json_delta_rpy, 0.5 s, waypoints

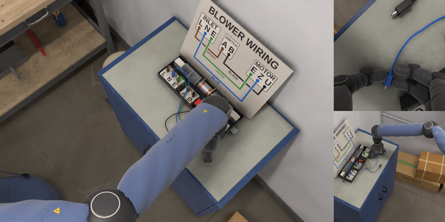R 870 -658 1, 0 -1 -100, 79 62 0, 11, tips 0 -17 158, 15 17 159, -15 17 159. Base. Camera 536 -736 1184, 28 23 -93, 64 -77 0

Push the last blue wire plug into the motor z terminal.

{"arm": {"position": {"x": -1.0, "y": -0.3, "z": -2.3}, "rotation": {"roll": 0.2, "pitch": 0.3, "yaw": -0.1}, "grip": 0.05, "thumb": {"thumb_x": 0.0, "thumb_y": -1.1, "thumb_z": 0.5}, "index": {"index_x": 0.0, "index_y": -7.7, "index_z": 0.8}, "middle": {"middle_x": 0.0, "middle_y": -1.8, "middle_z": 0.3}}}
